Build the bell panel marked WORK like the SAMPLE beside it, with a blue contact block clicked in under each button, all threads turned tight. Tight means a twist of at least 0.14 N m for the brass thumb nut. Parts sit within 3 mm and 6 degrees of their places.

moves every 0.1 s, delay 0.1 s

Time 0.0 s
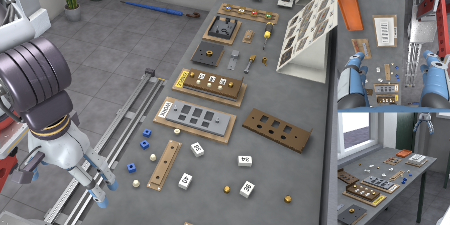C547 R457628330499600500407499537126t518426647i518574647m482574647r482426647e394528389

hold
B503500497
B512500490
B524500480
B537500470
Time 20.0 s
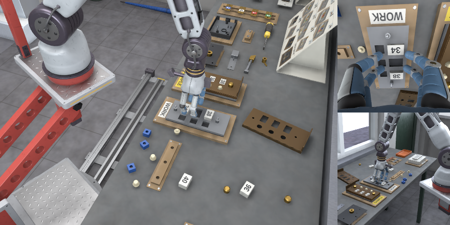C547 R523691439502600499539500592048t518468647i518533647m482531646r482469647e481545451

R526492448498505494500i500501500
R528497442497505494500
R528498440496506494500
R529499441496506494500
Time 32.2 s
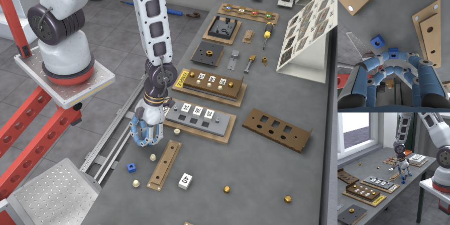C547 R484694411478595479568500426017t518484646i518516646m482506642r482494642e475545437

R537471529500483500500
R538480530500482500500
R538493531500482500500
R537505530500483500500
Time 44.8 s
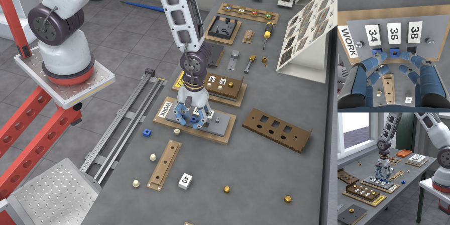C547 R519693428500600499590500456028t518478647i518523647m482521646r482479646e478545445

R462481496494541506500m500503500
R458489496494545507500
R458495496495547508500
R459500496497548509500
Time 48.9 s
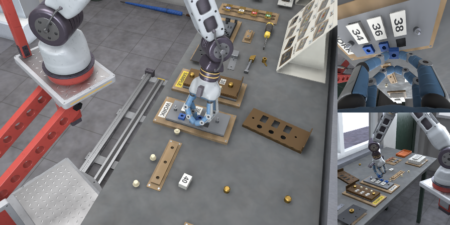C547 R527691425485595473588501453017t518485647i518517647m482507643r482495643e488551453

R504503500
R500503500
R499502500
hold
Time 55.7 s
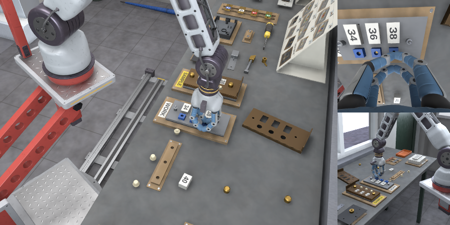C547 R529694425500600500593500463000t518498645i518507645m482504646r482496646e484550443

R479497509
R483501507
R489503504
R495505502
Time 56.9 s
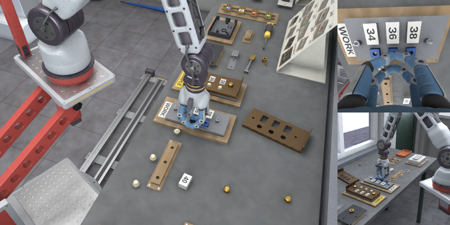C547 R521696428500600500593500463000t518497644i518506644m482505646r482495645e483549443

R500512500t501533475r500546458
Ri500455462
Rt501532476m500453457
Rt501533476i500454462
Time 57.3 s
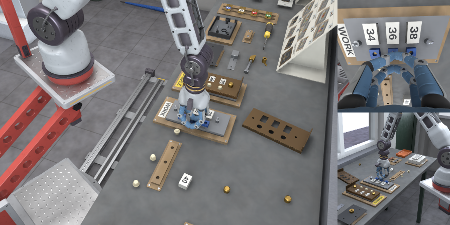C547 R521696428500600501593500463000t518498644i518506644m482504646r482496645e483549443

hold
R500510501
R500502501
R499495501
R494492503
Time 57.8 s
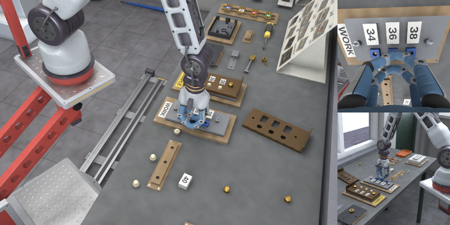C547 R521695428500600500593500463000t518498644i518507645m482504646r482496645e482549443

R488492505r500547458
R482495507i500453460
R479498509
R482501507
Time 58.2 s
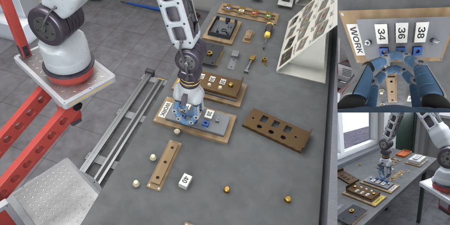C547 R514693431500600500593500463000t519498644i518507645m482504646r482496645e478545445

R489503505
R495504502
R498504501t500528480i500459468m500458465r500541466
R500505500t500522485i500466477m500465474r500534475
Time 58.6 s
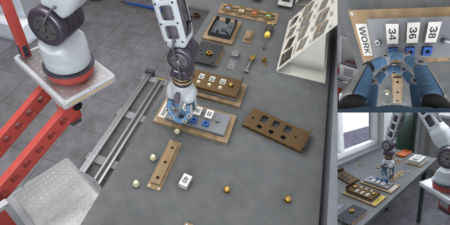C547 R512694432500600500593500463000t519498644i518507645m482504646r482496645e478545445

R500505500t500516490i500474484m500473482r500526483
R500505500t500509494i500483491m500482489r500517490
R499505500t500502498i500493497m500492495r500508496
R499507500t500515490i500476486m500474483r500525483
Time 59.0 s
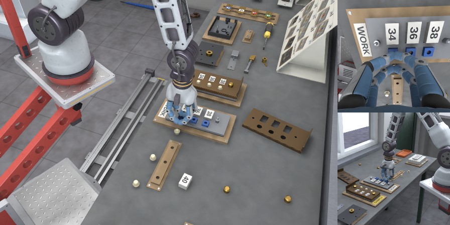C547 R512695432500600500593500463000t518497644i518507644m482505646r482495645e479546445

R499509500t500528480i500461470m500459466r500541466
R500510500t500532475i500456462m500454457r500545458
R500510500t500493503i500505503m500503501r500496502
R500510500t500496504i500502503m500500502r500499502
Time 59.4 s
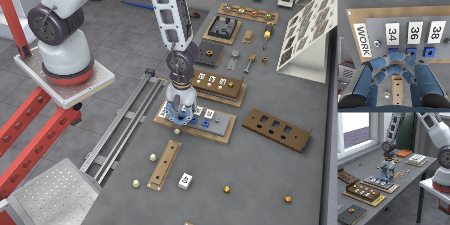C547 R511696432500600501593500463000t518498642i518507643m482505645r482495645e480546444

Rt500496504
Rt501496504
Rt501497503i500501503
R500510500t501498503m500497499r500503500
R500504500i500500503
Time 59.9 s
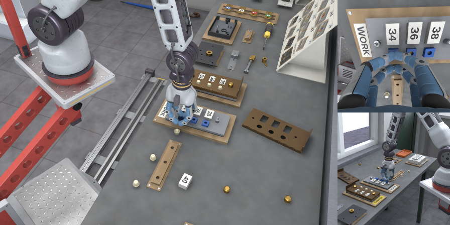C547 R512696432500600501593500464000t518497643i518507644m482507647r482493647e479546444

R499497498499502501500
R494489492498508501500t500500502i500499502
R487481484497517502500t500497501i500501501m500502499r500498499
R479482474496528502500t500494500i500504500m500505499r500495499
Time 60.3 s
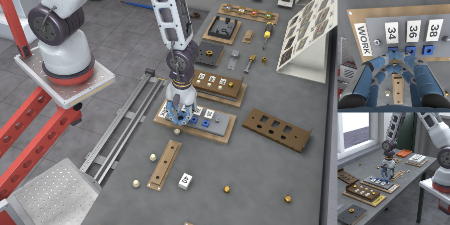C547 R510693430499600500590500457000t518494647i518508647m482507647r482493648e475543444

R473488466496537503500t500491499i500507499m500508499r500492499
R470495462496541504500t500489500i500510500m500511500r500489500
R469498461497543505500t500490500i500510500m500511500r500489500
R470503460497543506500
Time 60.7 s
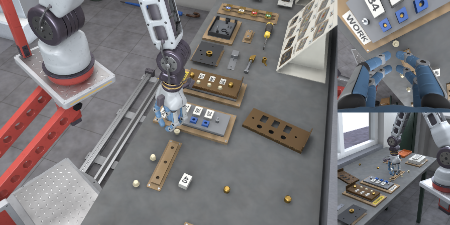C547 R501688418495600496563500422013t518485646i518514647m482514646r482486647e470541439

R472506461498543506500i500504500
R476510465498539506500
R479512471499533505500
R487511481499521503500
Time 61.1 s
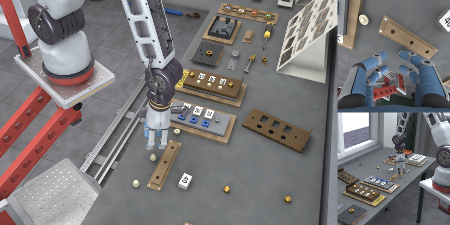C547 R489691402485599499509501400026t518479647i518521647m482521646r482479647e467544428

R494508491500510501500
R499505498
hold
hold
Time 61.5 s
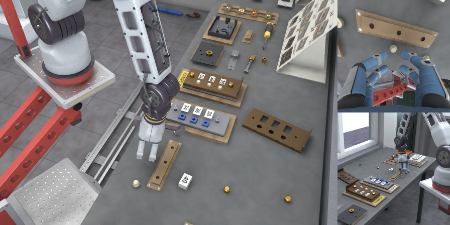C547 R486694397483598503489501401026t518479647i518521647m482521646r482479647e467547422

R500500500
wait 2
R500504501
R500509501
R500513501
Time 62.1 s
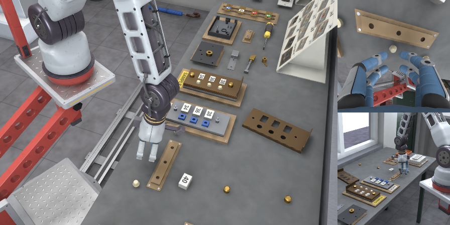C547 R486695397483598502489500401026t518479647i518521647m482521646r482479647e468548422

R500513501t500502500i500498500m500499500r500502500
R500511501t500505500i500494500m500495500r500505500
R500508500
Rt500505500i500494500m500495500r500505500
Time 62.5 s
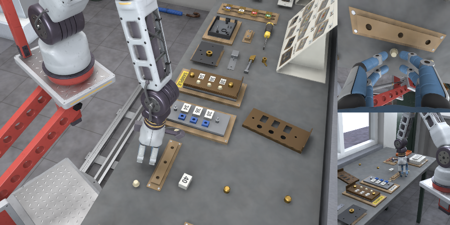C547 R485700398483598502489500401020t518482647i518518647m482519646r482481647e471551419

Rt500505500i500494500m500495500r500505500
R500500500t500505500i500494500m500495500r500505500
Rt500500499i500499499m500495500r500505500
Rt500501500i500497499m500498500r500502500
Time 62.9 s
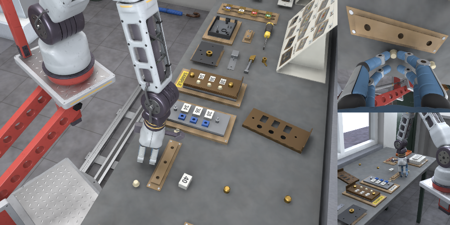C547 R485701398483598502489500401012t518486647i518514648m482514647r482486647e471552419

Rt500506498i500491497m500495498r500506498
Rt500511496i500485494m500490495r500511495
Rt500514494i500481492m500486493r500515493
R500499501r500511495
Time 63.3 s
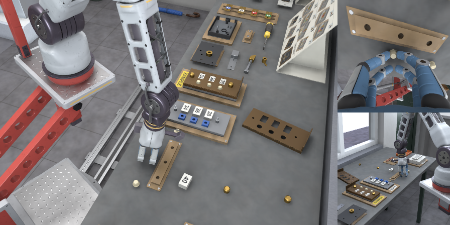C547 R485701398483598502489500401010t518487647i518513647m482507644r482494644e471552419

R505493508500495500500i500481492
R511485516500490500500
R519477527500483500500
R524473535500479500500
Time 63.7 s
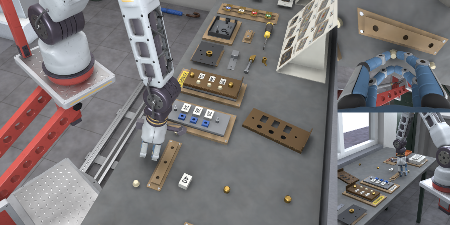C547 R487698401483598501496500400010t518487646i518513647m482506644r482495644e471549423

R528476540500476500500
R529484541500475500500
R529493542500474500500
R528500541500474500500
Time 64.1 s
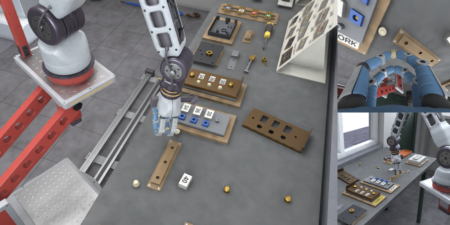C547 R499688418484598494532500405010t518487646i518513647m482506644r482495644e473542442

R526505537501477500500
R522506532501481500500
R514506520501488500500
R507504510500494500500
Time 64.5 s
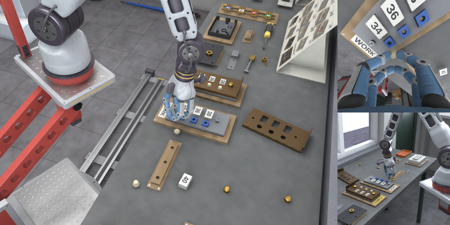C547 R509690432486598489560500420010t518487646i518513647m482506644r482495644e479544451

R502503502
R501502501
hold
R500501500
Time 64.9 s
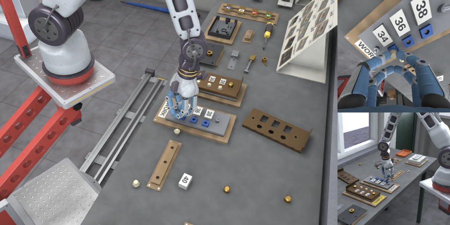C547 R510691434486598489562500422010t518487646i518513647m482506644r482495644e480545451

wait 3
R500501499
R499503499
R499504499
R499503500
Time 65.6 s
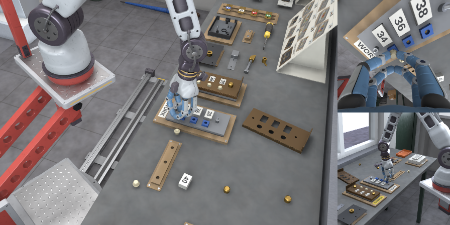C547 R510692433486598489562500421010t518487646i518513647m482506644r482495644e481545451

R500503500
R500503500
R500503500
R500502500
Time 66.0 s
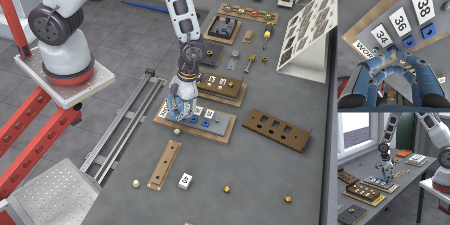C547 R510693433486598489562500421010t518487646i518513647m482506644r482495644e482546451

R500502500
hold
hold
hold
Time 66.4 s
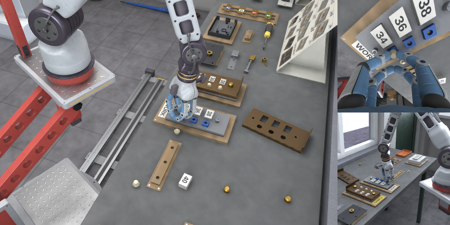C547 R510694433486598489562500421010t518487646i518513647m482506644r482495644e482546450

Rt500506498i500490496m500495498r500505498
R500501500t500499500i500499500m500499500r500501500
Ri500501500m500501500r500499500
hold
Rt500500499i500502500m500501499r500499499
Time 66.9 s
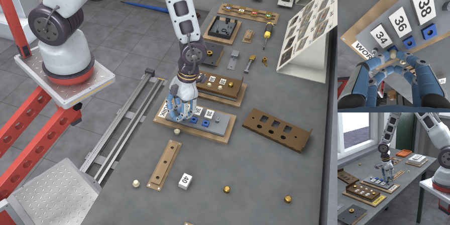C547 R510694433486598489562500421013t518485647i518513647m482508644r482493645e482546450

Rm500501500r500499500
Rt500495500i500506500m500505500r500495500
Rt500494500i500507500m500507502r500491502
Rt500496500i500505500m500508502r500491502
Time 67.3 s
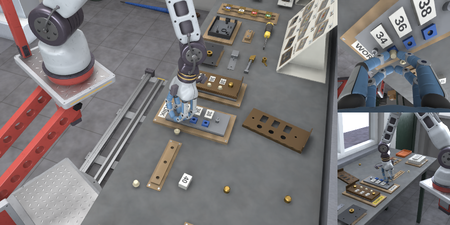C547 R510694433486598489562500421019t518482646i518517647m482510644r482491644e482547450

R500498500t500500501i500501500m500506502r500493502
R500494500t500501500m500504501r500496501
R498489495500498500500t500501500r500497501
R492486484501492499500m500502501
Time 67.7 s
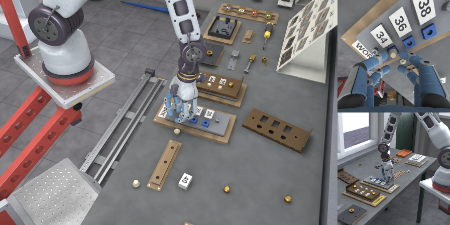C547 R510693433486598489562500422023t518480647i518520647m482517646r482483646e480545451

R484487470502486498500t500498500i500502500m500504501r500496500
R477492456502480497500
R472497446503475497500
R470500441503473498500m500501500
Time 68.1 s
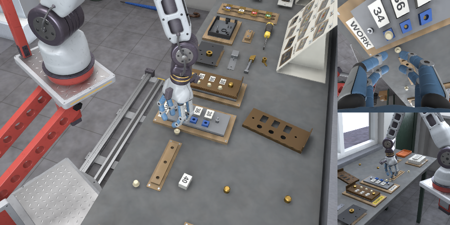C547 R503689419491599489578500437026t518479647i518521647m482521647r482479647e471541441

R470500440503473498500
R470501441503472499500
R470501441503472499500
R470505442504472499500
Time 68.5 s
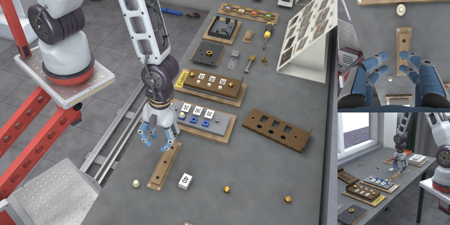C547 R491689395498600493596500471027t518479647i518521647m482521647r482478646e461542425

R471508444504473500500
R474513449503474500500
R479513459502479500500
R487511476501487501500
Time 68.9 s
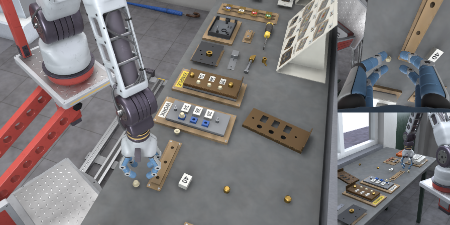C547 R481693373500600499600500507027t518479647i518521647m482521647r482478646e455548410

R495507490500494501500
hold
R500501499
hold
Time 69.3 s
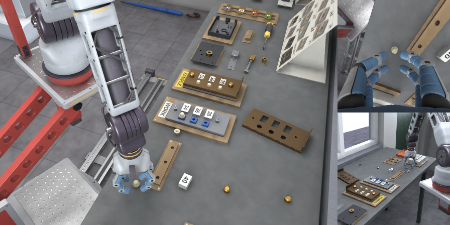C547 R478695369500600500599500515027t518479647i518521647m482521647r482478646e454550407

hold
hold
R501504501
R501509502
R502512502
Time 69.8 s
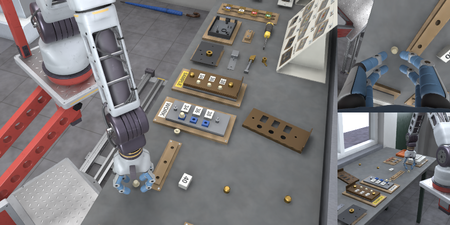C547 R479697369500600500599500515027t518479647i518521647m482521647r482478646e455551406

R501513502t500502500i500497500m500498500r500501500
R501511501t500505500i500494500m500494500r500505500
R500508500t500505500
Rt500505500i500494500m500494500r500505500
